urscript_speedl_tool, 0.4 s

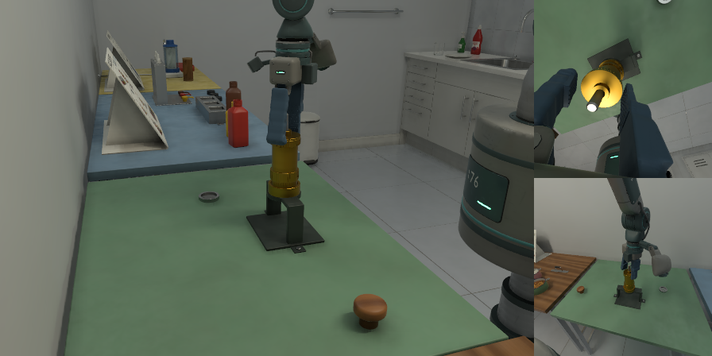R 48 244 876, 0 100 -1, 39 1 92, 67. Base. Camera 443, 0 36 93, 100 0 0

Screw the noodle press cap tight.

speedl(in_tool([0.007, -0.006, -0.002, -0.01, -0.01, -0.25]), a=5)
rq_move(122)
set_base([0.000, 0.000, 0.000])
